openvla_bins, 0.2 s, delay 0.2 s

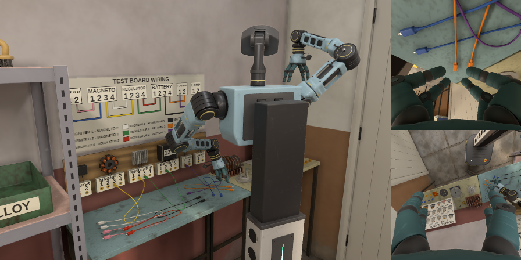R 543 -272 1509, 1 98 22, -93 9 -37, 112, tips 19 -66 131, 19 66 131, -19 66 131, -19 -66 131. L 166 286 1601, 36 92 15, 14 -21 97, 29, tips 19 23 109, 19 -23 109, -19 -18 131, -19 19 131. Base. Camera 692, -1 -98 -22

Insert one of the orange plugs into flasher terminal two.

128 128 128 128 128 128 255 128 128 128 128 128 128 128 128 128 128 128 128 128 128 128 128 128 128 68 128 128 128 128 128 128 128 128 128 128 128 128 128 128 128
